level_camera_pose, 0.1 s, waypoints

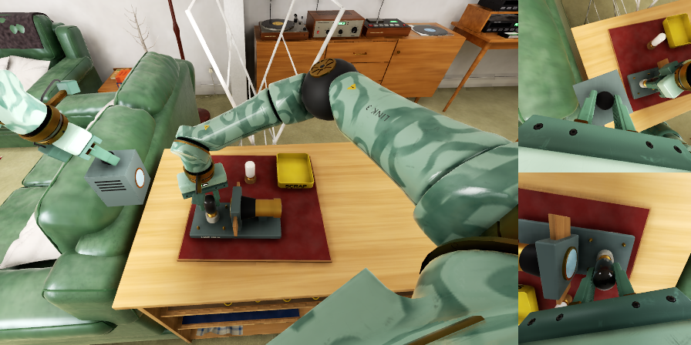R -136 529 377, 1 100 0, -94 1 -35, 31. L -344 363 387, 20 91 37, 88 0 -47, 29. Base. Head -32 47. Camera 1451, 0 73 68, 100 0 0
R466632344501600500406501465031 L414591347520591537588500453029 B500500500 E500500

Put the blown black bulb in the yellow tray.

R466631344502600500406501465028 L414591347520591537588500453019 E502500
